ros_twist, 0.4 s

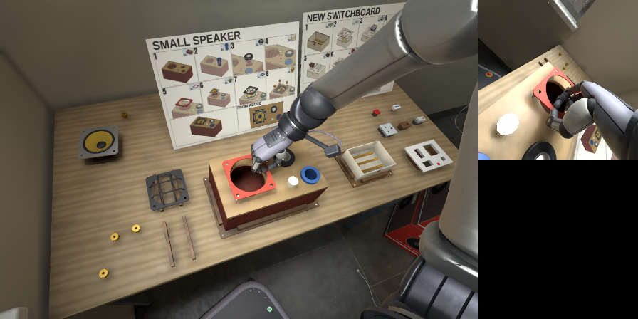R 378 -213 139, -10 -2 -99, 33 94 -6, 0, tips 15 28 91, 17 43 92, 5 38 54, -9 36 48. Base. Camera 225 37 630, 36 -38 -85, -60 -79 9

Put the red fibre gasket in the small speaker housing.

twist: {linear: {x: -0.001, y: -0.001, z: -0.022}, angular: {x: 0.00, y: 0.00, z: 0.00}}
gripper: {position: 0.000}
thumb: {thumb_x: 0.000, thumb_y: 0.000, thumb_z: 0.000}
index: {index_x: 0.000, index_y: 0.000, index_z: 0.000}
middle: {middle_x: 0.000, middle_y: 0.000, middle_z: 0.000}
ring: {ring_x: 0.000, ring_y: 0.000, ring_z: 0.000}
cmd_vel: {linear: {x: 0.000, y: 0.000}, angular: {z: 0.000}}
